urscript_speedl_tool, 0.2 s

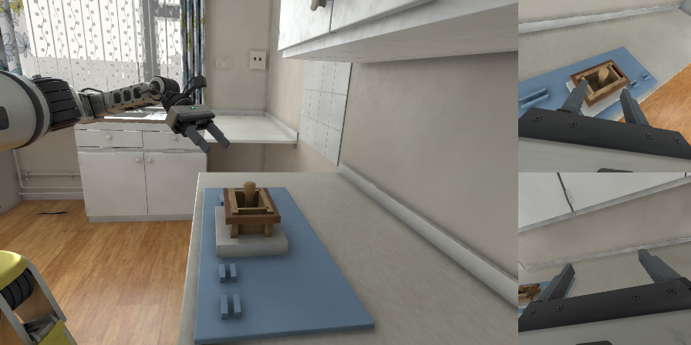R -147 -6 -82, 96 7 26, 26 3 -96, 110. L -96 157 683, 69 55 -46, -55 0 -83, 56. Base. Camera 370, 2 31 95, 100 -5 0

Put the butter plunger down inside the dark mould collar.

halt
